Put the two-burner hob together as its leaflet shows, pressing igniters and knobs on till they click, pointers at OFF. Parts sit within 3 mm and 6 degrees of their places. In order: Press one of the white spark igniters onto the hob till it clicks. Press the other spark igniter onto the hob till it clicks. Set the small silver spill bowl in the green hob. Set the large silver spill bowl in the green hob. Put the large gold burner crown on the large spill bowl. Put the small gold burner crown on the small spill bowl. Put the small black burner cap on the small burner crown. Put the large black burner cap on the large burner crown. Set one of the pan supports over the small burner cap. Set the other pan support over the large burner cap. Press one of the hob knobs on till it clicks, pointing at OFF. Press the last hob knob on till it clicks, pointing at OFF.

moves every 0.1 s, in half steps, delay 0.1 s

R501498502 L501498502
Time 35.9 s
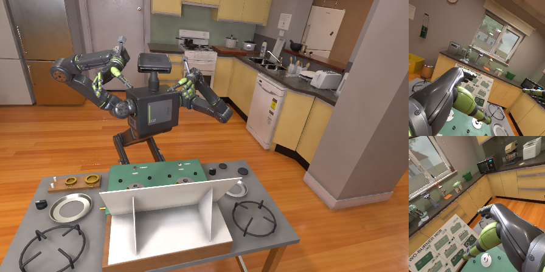C530 R425576460558548434424501435096t515488623i521606624m504606625r487607622l472604602e348581517 L480586499434533433438527574096t515512623i521394624m504394625r487393622l472396602e547634556

R501494502 L501496502
R503486503e500488500 L501486502e500488500
R503474503e500474500 L503474503e500476500
R504462502e500462500 L503462503e501464502
R503454500e501458502 L503456500e500458500
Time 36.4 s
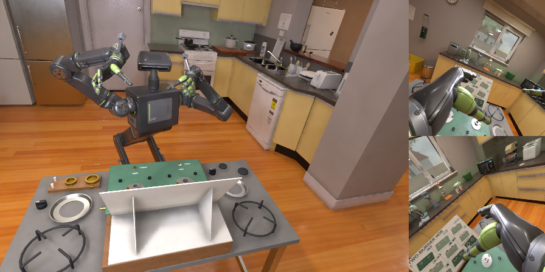C530 R425572460558548434424501435096t515488623i521606624m504606625r487607622l472604602e348578517 L480582499434533433438527574096t515512623i521394624m504394625r487393622l472396602e547631556

R501448502e503456503 L503450500e499452498
R501450502e501456502 L501450502e499454498
R503454503e500458500 L503454503e500456500
R503458503e500460500 L503458503e500460500
R503462503e500462500 L503462503e500462500
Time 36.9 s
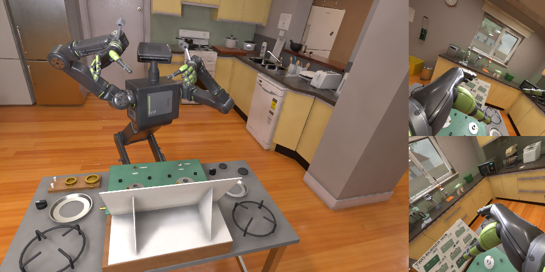C530 R425559460558548434424501435096t515488623i521606624m504606625r487607622l472604602e348566517 L480569499434534433438527574096t515512623i521394624m504394625r487393622l472396602e546618556

R501460502e500460500 L501460502e500462500
R501456502e500460500 L501458502e500460500
R501458502e500460500 L501460502e500460500
R503460503e499460498 L500460503e500462500
R503456503e500458500 L503456503e500458500
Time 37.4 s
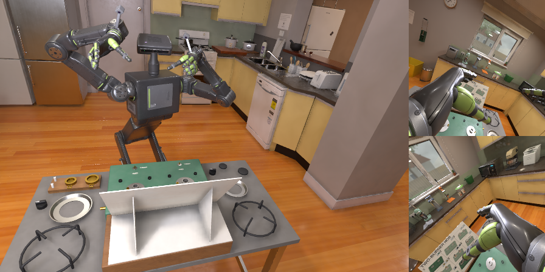C530 R425548460558548434424501435096t515488623i521606624m504606625r487607622l472604602e348556517 L480559499434534433438527574096t515512623i521394624m504394625r487393622l472396602e546608556

R503458503e500458500 L503458503e500460500
R503456503e500458500 L503458503e500458500
R500456503e499460498 L503458503e500458500
R500458503e499460498 L501456502e500458500
R503462503e499460498 L500462503e501464502
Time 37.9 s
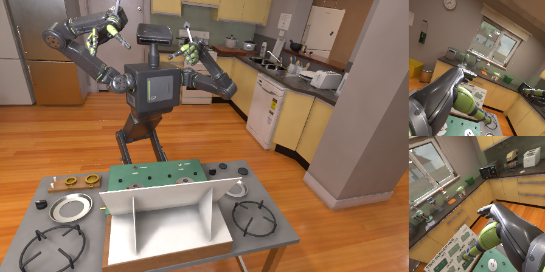C530 R425537460558548434424501435096t515488623i521606624m504606625r487607622l472604602e348544517 L480547499434534433438527574096t515512623i521394624m504394625r487393622l472396602e546596556

R503472503e497466497 L500472503e503472503
R501486504e497482497 L503486503
R500494503
hold
R501494504
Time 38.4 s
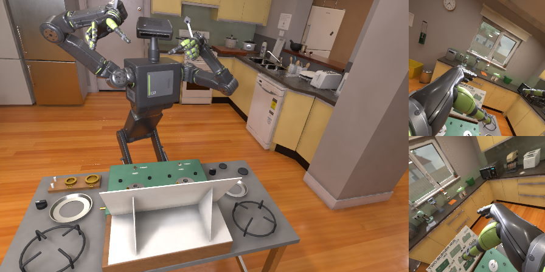C530 R426533460558548434424501435096t515488623i521606624m504606625r487607622l472604602e348538516 L480543499434534433438526574096t515512623i521394624m504394625r487393622l472396602e547590556

hold
hold
B500500495
B501499483
B503499467
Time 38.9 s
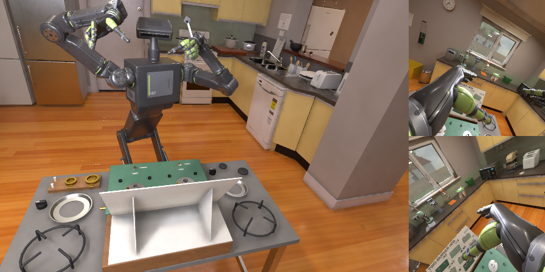C530 R424532460557548433424501436096t515488623i521606624m504606625r487607622l472604602e347538517 L479543498433533433439527575096t515512623i521394624m504394625r487393622l472396602e547590556

B504499452
B504498441
B505497433
B505497431
R500498503 B505498433
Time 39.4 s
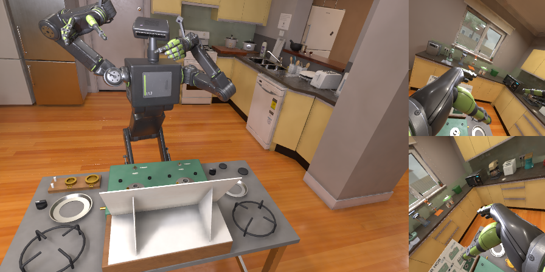C530 R400532463542548423412501453096t515488623i521606624m504606625r487607622l472604602e337537532 L461543489421533449456527586096t515512623i521394624m504394625r487393622l472396602e540590534

B504498440
B503498450
B502499464
B502499480
L504498505
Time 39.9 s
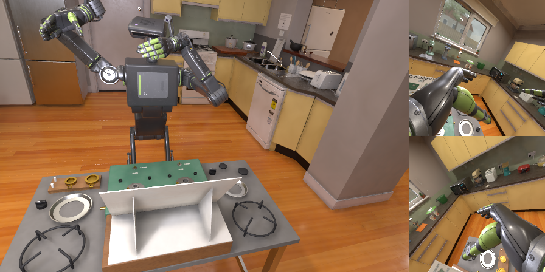C530 R378533470527548416405501470096t515488623i521606624m504606625r487607622l472604602e330538552 L444543484413534464472527592096t515512623i521394624m504394625r487393622l472396602e529590512

hold
hold
hold
hold
hold
Rm500499500
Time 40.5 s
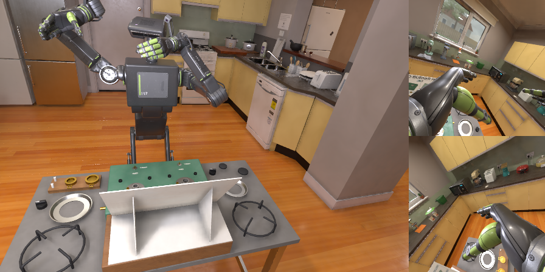C530 R378532470527548416405501470096t515488623i521606624m504606625r487607622l472604602e329538553 L444543484413534464473527592096t515512623i521394624m504394625r487393622l472396602e528590510

Ri498500500m500485500r500492501l500499501
Ri496500500m500453485r500462496l502480507
Ri495500500m501446465r502438471l505448498
Rm502461454r503449450l507439471
Ri498500500m502484466r503477453l505462452
Rl502489465
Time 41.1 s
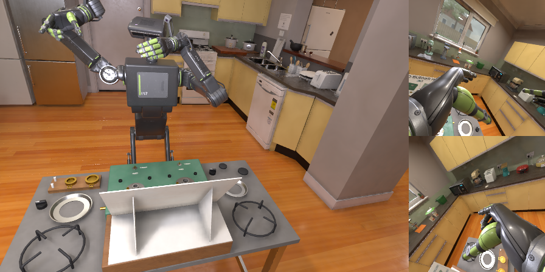C530 R378532470527548416405501470073t515488623i516604624m505548591r489544592l477550598e329538553 L444543484413534464473527592096t515512623i521394624m504394625r487393622l472396602e528590510

Rr500500492l500501484
hold
R504498502r500500499
R507504499502498499500l500500499
R513512497505494493500
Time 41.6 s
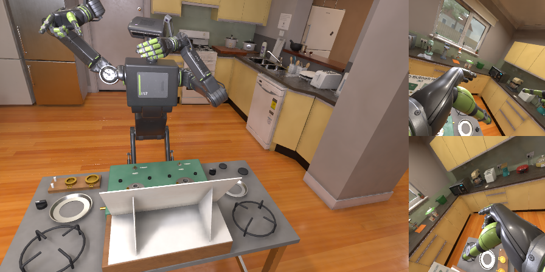C530 R378532470527548416405501470072t515488623i515606624m506543575r490540567l479539561e329537553 L444543484413534464473527592096t515512623i521394624m504394625r487393622l472396602e528590510

R520522493509490489500
R531530490513484484500
R539538488518480477500e493510482
R547546487521478472500e492510481
R555550490523476465500e491514474
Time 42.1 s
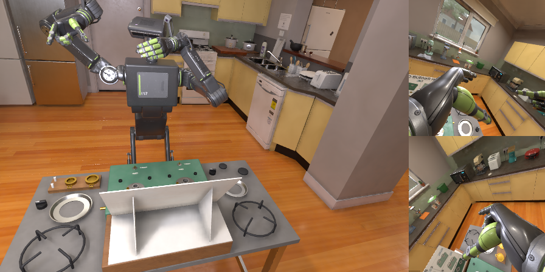C530 R385540467542551425410516460072t515488623i515606624m506543575r490540566l478539560e328539549 L444543484413534464473527592096t515512623i521394624m504394625r487393622l472396602e528590510

R564550495526474460500e489520468
R571550500531474453500e486524465
R576546506534474445500e485528463
R577536511539476438500e483534462
R575524515543478433500e483538462
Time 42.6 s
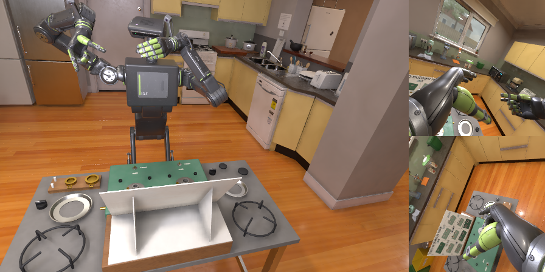C530 R404554466576543452436561453072t515488623i515606624m506543575r490540566l478539560e325544541 L444543484413534464472527592096t515512623i521394624m504394625r487393622l472396602e528590510

R571510516545482426500e482542463
R563494512549488419500e482548463
R551480504555494414500e482552466
R533466490559500411500
R512460471564508409500
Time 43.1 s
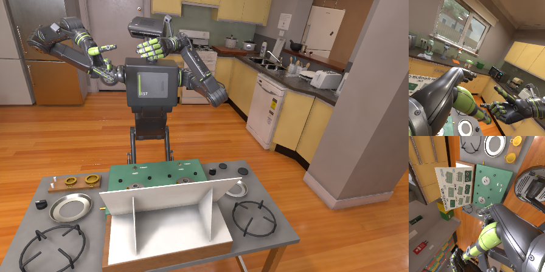C530 R422554469596494472502599486072t515488623i515606624m506543575r490540566l478539560e320555531 L444543484413534464473527592096t515512623i521394624m504394625r487393622l472396602e528590510

R489460449570516409500
R465470428574522408500
R442488410579530410500
R419516395584536413500
R401548390588540418500
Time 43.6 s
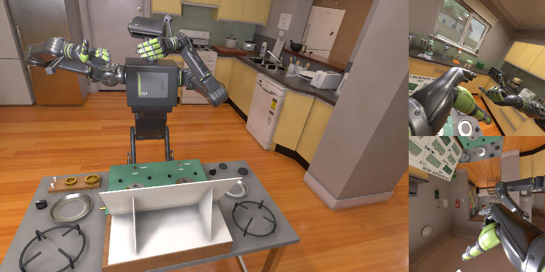C530 R416545451560453436577555532072t515488623i515606624m506543575r490540566l478539560e316572525 L444543484413534464472527592096t515512623i521394624m504394625r487393622l472396602e528590510

R389584390589542422500
R383620402593544427500
R383654421598546433500
R389678450597546439500
R399696483598546443500
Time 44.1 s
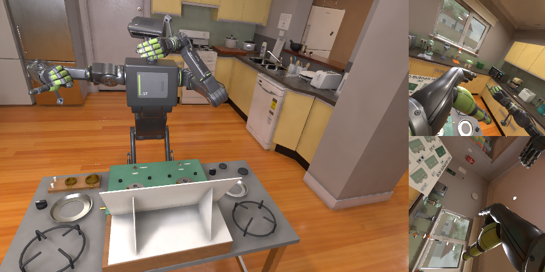C530 R383575422504506400595467502072t515488623i515606624m506543575r490540566l478539560e312589528 L444543484413534464472527592096t515512623i521394624m504394625r487393622l472396602e528590510

R412704517598544446500e491550536
R422694545594542441500
R428662561581540432500
R437616559560540426500
R444586555547540426500e505558564
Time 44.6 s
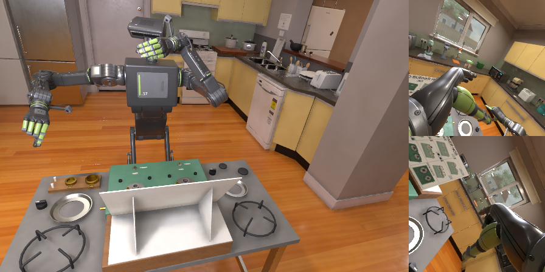C530 R359629429499582442554452431072t515488623i515606624m506543575r490540566l478539560e310605540 L444543484413533464473527592096t515512623i521394624m504394625r487393622l472396602e528590510

R453570553540540430500e509552563
R457562552534538435500e513550562
R463554549529534439500e515544558
R469546547526532444500e515534552
R474540543524528451500
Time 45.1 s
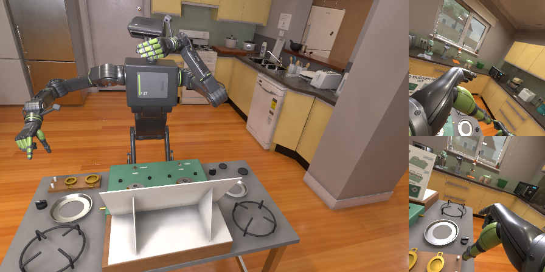C530 R348650444540585467494467406072t515488623i515606624m506543575r490540566l478539560e313620557 L444543484413534464473527592096t515512623i521394624m504394625r487393622l472396602e528590510

R478534539519524458500
R483528535516522463500
R486522530513518468500
R489516525511514475500
R493510519507512481500
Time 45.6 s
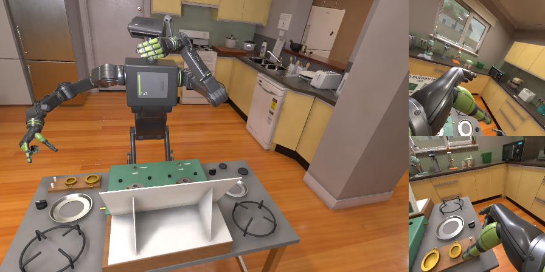C530 R343659455564570469464492407072t515488623i515606624m506543575r490540566l478539560e318628568 L444543484413534464473527592096t515512623i521394624m504394625r487393622l472396602e528590510

R495506512505508488500
R498502507
hold
R503498500500500500500
hold
hold
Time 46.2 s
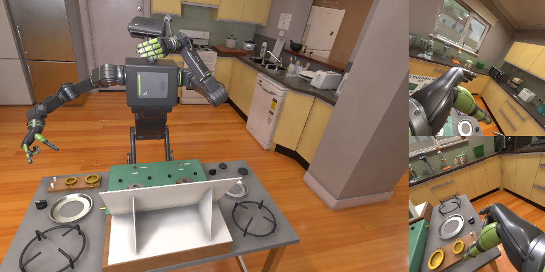C530 R342661457569564467457500410072t515488623i515606624m506543575r490540566l478539560e319629571 L444543484413534464473527592096t515512623i521394624m504394625r487393622l472396602e528590510

hold
R503496503
R503494503
R503494503
R503496503
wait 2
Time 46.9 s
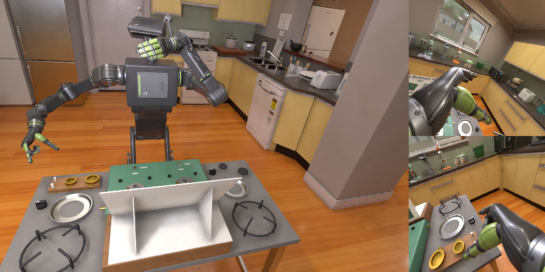C530 R342660457569564467457500410072t515488623i515606624m506543575r490540566l478539560e319629571 L444543484413534464473527592096t515512623i521394624m504394625r487393622l472396602e528590510

hold
Lr500501500
Li501500500m501500500r500518501l500505503
Li502500500r501547490l503533506
Li502500500m502500500r502561461l507560489
Lr502542450l507555459
Lr501515459l502527455
Lr501502482l501504474
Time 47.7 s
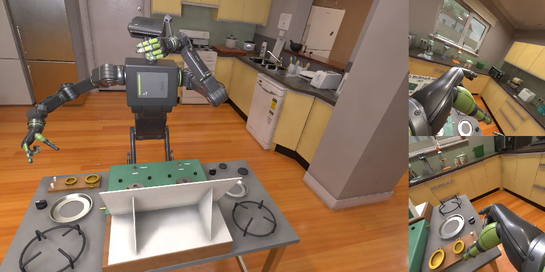C530 R342660457569564467457500410072t515488623i515606624m506543575r490540566l478539560e319629571 L444543484413534464473527592096t515512623i523395624m506394625r489458585l478458589e528590510

Ll500499491
R501498502t500504501i500496501 L504500502t500496501i500506501m500505500r500500498l501499496
R501510502t500512502i500489502 L514512501500498497500t500488501i500515501m500512500r500500499
R501524502t500512501i500486501 L528526502502498493500t500488501i500514501m500512500
R503536500t500512500i500487500 L544546502501496489500t500487500i501511500m500512500
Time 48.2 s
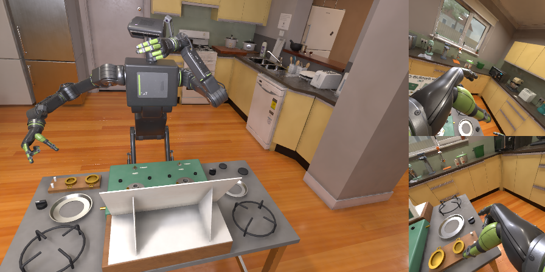C530 R342661457569564468457500409064t515493624i515600625m506543575r490540566l478539560e320630571 L445544484413534464472527592091t515507624i523403626m506400625r490460566l479461560e529591511

R503542500t500510500i500489500 L557562502503494485500t500488500i501511500m500512500
R501538502t500511500i500488500e507512496 L565570503503494482500t500487500i500510500m500512500
R501528502t500512500i500488500 L568572503502494480500t500487500i500511500m500512500
R501512502t500510500i500488500 L569574502502494480500t500489500i500512500m500512500
Rt500509500i500489500 L568576500504494481500t500490500i500513500m500512500
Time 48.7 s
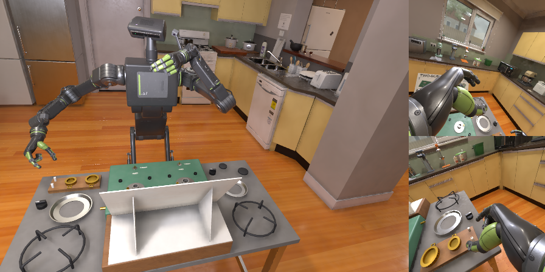C530 R342671457570564468458500409034t515512625i515578625m506543575r490540566l478539560e322633570 L460561484421547460472529591051t515486624i524421626m506420625r490460566l479461560e542602520

Rt500509500i500495500 L567574501504494481500t500491500i500506500m500511500
R501498502t500502500 L567576501504492481500t500492500i500505500m500505500
Rt501508498i501488497m500500498r500500499l501500499 L568576503502492480500t500497500m500503500
Rt500503500i500498500m500501500 L569576502502494480500i500503499
Rt501511498i501491498m500500499 L568576500503494482500t500492498i499505498m500506498r500500498l500500498
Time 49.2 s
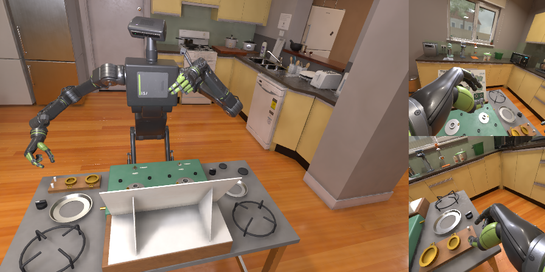C530 R342672457569564468458500409017t515523624i516567625m506543574r490540566l479539560e322634570 L478583484434562457471532590025t515473625i524434626m506433625r490460566l479461560e556615540

Rt499501500i499504501m500500501 L567576501504492481500t500498500i500499500m500501500r500499500l500500499
L567576501503492479500i500498500r500500501
L567576501502494480500i500498501r500500501l500500501
Rt500498501 L568576500503494482500
L568578500504492481500
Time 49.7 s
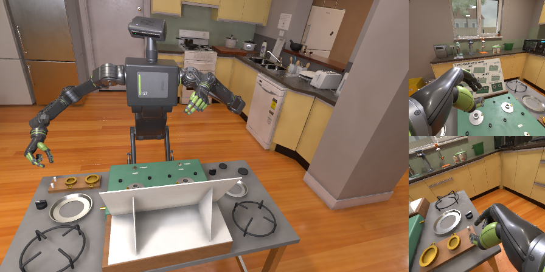C530 R342672458569564468458500409013t515527624i515566625m507543574r490540566l479539559e322634570 L496604484449574456472535590021t515471624i524435625m506435625r490460566l479461559e565621566

L567578501503492482500
L567578501502492480500e512472576
L567576501503492479500
L565576500504492481500
L565578500503494482500
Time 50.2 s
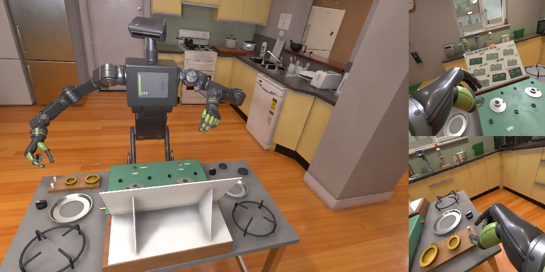C530 R342672458569564468458500409014t515526625i515567625m507544574r490540566l479539559e322634571 L515626484466583455473537589021t515471625i523435626m506435625r490460566l479461560e569616587

L567580499502494480500
L567578499503492479500
L565578500504492481500
L565578500503492482500
L565578500503492482500
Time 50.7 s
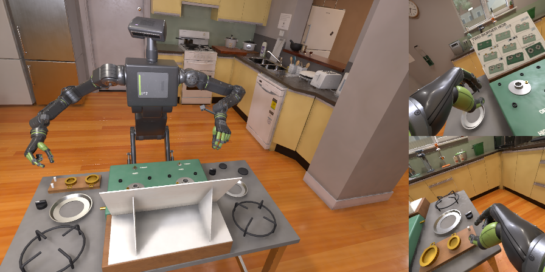C530 R342672458569564468458500409014t515526625i515567625m507544574r490540566l479539559e322634570 L533647484484588456474539588021t515471625i523435626m506435625r490460566l479461560e568614596

L565578500504492481500
L564580501503494479500
L561576501502494480500
L557568499503494482500
L544552499502494487500
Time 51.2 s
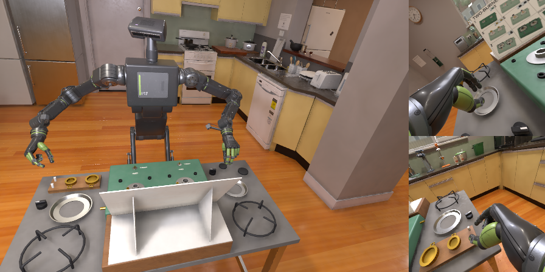C530 R342672458569564468458500409014t515526625i515567625m507544574r490540566l479539559e322634570 L551669484503590458476542588022t515471625i523435626m506435625r490460566l479461560e564623598

L528536500501496492500
L516518500
hold
hold
hold
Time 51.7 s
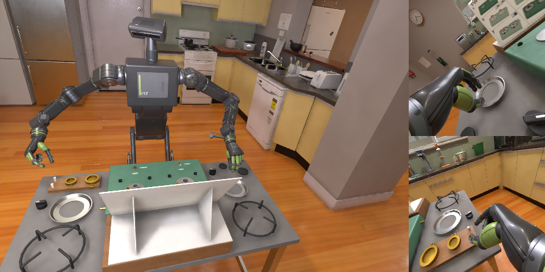C530 R342672458569564468458500409014t515526625i515567625m507544574r490540566l479539559e322634570 L559677484511590459477543587022t515471625i523435626m506435625r490460566l479461560e562628598

L500500500
L500500500502500499500
hold
L500498500500500500500
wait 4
R499500498
hold
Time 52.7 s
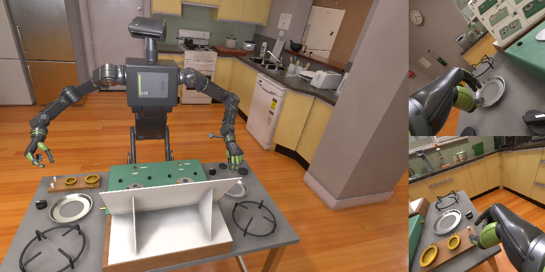C530 R342672458569564468458500409014t515526625i515567625m507544574r490540566l479539559e322634570 L559677484511591459477542588022t515471625i523435626m506435625r490460566l479461560e562628598

hold
hold
R500518497
R499538496
R499546496
R499538496
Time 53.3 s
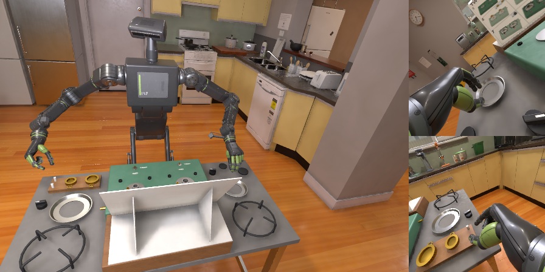C530 R342676457570564468458500409014t515526625i515567625m507544574r490540566l479539559e323636569 L559677484511591459477542588022t515471625i523435626m506435625r490460566l479461560e562628598

R500522497
hold
hold
hold
hold
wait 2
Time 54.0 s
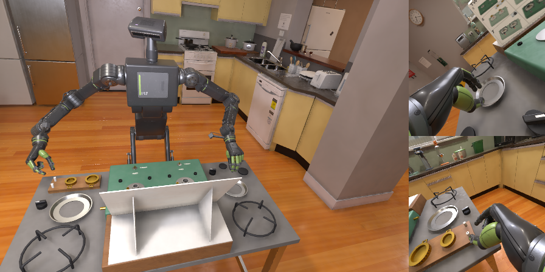C530 R342682457569564468458500409014t515526625i515567625m507544574r490540566l479539559e325639568 L559677484511591459477542588022t515471625i523435626m506435625r490460566l479461560e562628598

R507510496500498500500
R516520491t500502500
R518524490t500506499i500496499m500500499
R516522491t500503500i500498500m499500500
R516520494t500504499i500497499m500500499
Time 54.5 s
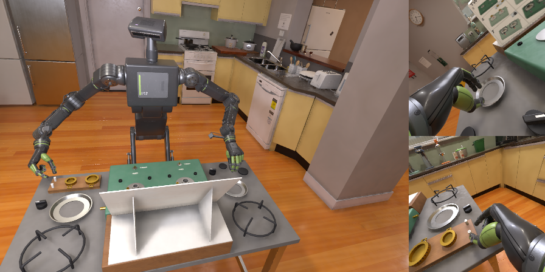C530 R345686455570564468459500409010t515529624i515565625m507544574r490540566l479539559e326641567 L559677484511591459477542588022t515471625i523435626m506435625r490460566l479461560e562628598

R516520494t500499500i500502500m500500501
R513518494t500503499i500498499m500500499
R512516495t500505499i500496499m500500497r500500497l500500498
Rl500500497
R502502499m500500497r500500497
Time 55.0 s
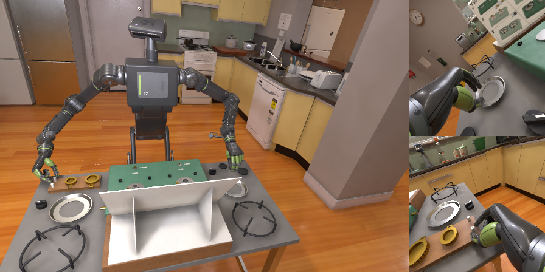C530 R349691454570564468459500409004t515534623i516561624m506544572r490540564l479539558e328644565 L559677484511591459477542588022t515471625i523435626m506435625r490460566l479461560e562628598

Rt500495501i500505501m500500503r500500503l500500502
Rt500499500i500501501m500500502r500500503l500500502
Rt500503499i500498500m500500499r499501499l500501499
Rt500504499m500500497r500500497
Rt500503500m500500497r500500497l501500498
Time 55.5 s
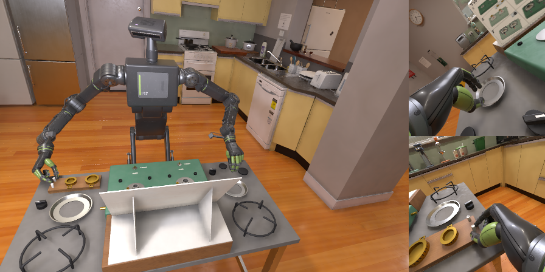C530 R349691453570564468459500409002t516535623i516561624m507544571r490541564l479540557e329645564 L559677484511591459477542588022t515471625i523435626m506435625r490460566l479461560e562628598

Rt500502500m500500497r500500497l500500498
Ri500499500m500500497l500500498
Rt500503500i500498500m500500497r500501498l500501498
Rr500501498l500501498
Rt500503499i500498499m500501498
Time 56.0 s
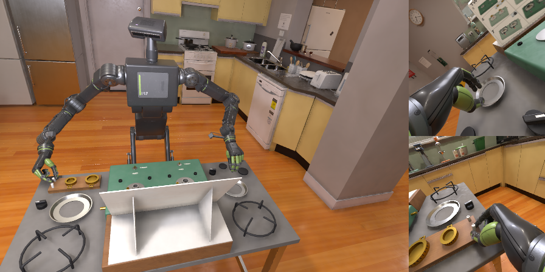C530 R349691454570564468459500409000t516536624i516560624m507544567r490541560l479541554e329645564 L559677484511591459477542588022t515471625i523435626m506435625r490460566l479461560e562628598

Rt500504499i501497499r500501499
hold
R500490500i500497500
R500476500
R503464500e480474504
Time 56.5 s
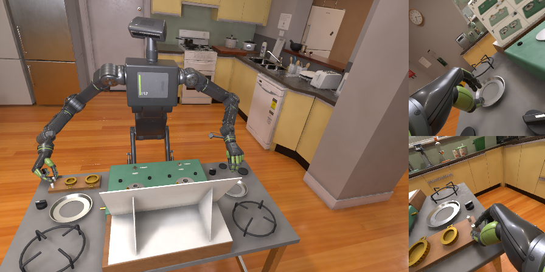C530 R348690454570564468459500409000t515537624i516559625m507545565r490542558l478541553e328644565 L559677484511591459477542588022t515471625i523435626m506435625r490460566l479461560e562628598

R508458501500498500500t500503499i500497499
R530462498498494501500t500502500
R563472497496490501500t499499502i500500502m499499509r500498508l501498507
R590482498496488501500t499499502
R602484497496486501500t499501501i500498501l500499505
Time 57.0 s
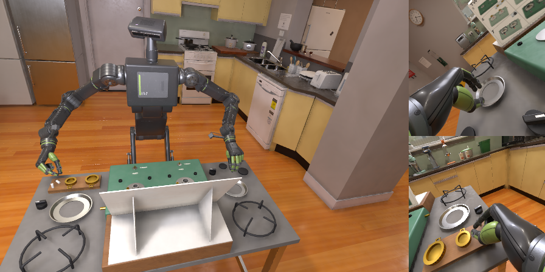C530 R358681453571564471463498407000t515540624i516557625m506543570r490540563l479539557e324639565 L559677484511591459477542588022t515471625i523435626m506435625r490460566l479461560e562628598

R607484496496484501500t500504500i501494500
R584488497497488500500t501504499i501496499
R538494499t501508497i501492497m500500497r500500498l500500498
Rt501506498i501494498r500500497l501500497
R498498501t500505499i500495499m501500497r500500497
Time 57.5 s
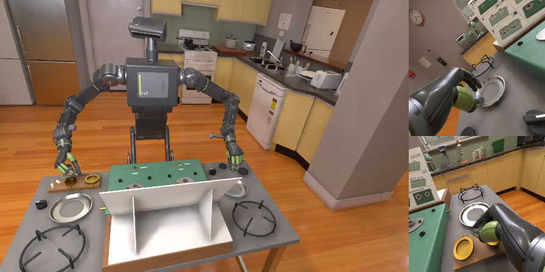C530 R377678453573564476472496404000t515542624i517553625m506544572r490540565l479539559e328645561 L559677484511591459477542588022t515471625i523435626m506435625r490460566l479461560e562628598

Rm501500497r500500497l500501498
Rm500500497r500501498l500501498
R494500500t501503499i501496499
R479500502500502500500t501497499i500503499m500500502r500500501l500500501
R460502505502506499500t500488500i499511500m500500505r500500502
